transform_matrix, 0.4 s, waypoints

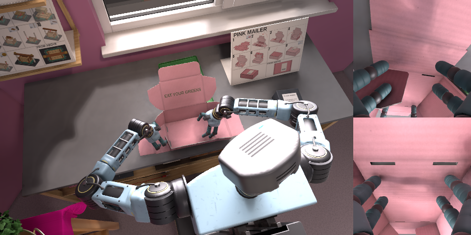R 424 -41 803, 1 37 -93, -100 1 0, 90, tips 18 -52 131, 19 54 131, -19 47 132, -19 -47 132. L 419 196 823, 7 -36 -93, 98 20 0, 60, tips 19 38 120, 19 -38 120, -19 -38 120, -19 38 120. Base. Camera -7 205 1956, 41 -9 -91, -24 -97 -1
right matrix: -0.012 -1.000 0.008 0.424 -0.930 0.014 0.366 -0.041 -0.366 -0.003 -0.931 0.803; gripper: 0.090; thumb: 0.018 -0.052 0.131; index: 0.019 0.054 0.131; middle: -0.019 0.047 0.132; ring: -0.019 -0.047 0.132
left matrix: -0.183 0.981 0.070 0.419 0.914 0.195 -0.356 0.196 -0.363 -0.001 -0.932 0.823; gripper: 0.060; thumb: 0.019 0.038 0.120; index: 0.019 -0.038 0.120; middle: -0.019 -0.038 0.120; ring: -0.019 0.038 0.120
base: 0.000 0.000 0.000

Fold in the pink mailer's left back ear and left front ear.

right matrix: -0.014 -1.000 0.007 0.424 -0.927 0.016 0.376 -0.041 -0.376 -0.001 -0.927 0.795; gripper: 0.087; thumb: 0.019 -0.051 0.131; index: 0.019 0.051 0.131; middle: -0.019 0.050 0.132; ring: -0.019 -0.051 0.132
left matrix: -0.176 0.982 0.068 0.430 0.925 0.189 -0.330 0.195 -0.337 0.005 -0.942 0.876; thumb: 0.019 0.038 0.121
